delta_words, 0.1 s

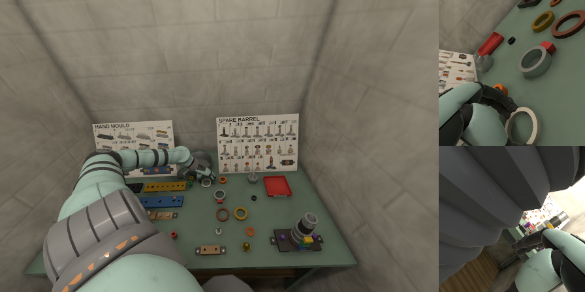R 214 624 -122, -2 93 36, -20 -36 91, 81, tips 13 -10 103, 18 89 104, 3 90 105. L -97 625 484, 0 100 -1, -100 0 -2, 44, tips 13 -10 104, 20 -67 105, 5 -66 105. Base. Head 45 36. Camera 637, -3 63 78, 100 5 0

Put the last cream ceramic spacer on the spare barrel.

R right 0 tipaway 0t500500500 L up 6 tipaway 0 close 14t502481497i499510499m500509498 B500500500 E500500
